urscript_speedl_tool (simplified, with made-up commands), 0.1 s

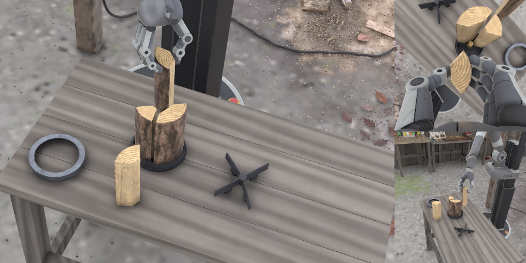R 7 1139 1230, 14 93 -33, -93 1 -37, 41, tips 0 -31 175, 30 27 178, 0 33 178, -30 28 178. Camera 1369, 6 75 65, 100 -8 0

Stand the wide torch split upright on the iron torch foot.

speedl(in_tool([0.044, 0.041, 0.007, -0.27, 0.00, 0.80]), a=5)
rq_move(211)
set_thumb([0.000, 0.000, 0.000])
set_index([0.000, 0.000, 0.000])
set_middle([0.000, 0.000, 0.000])
set_ring([0.000, 0.000, 0.000])
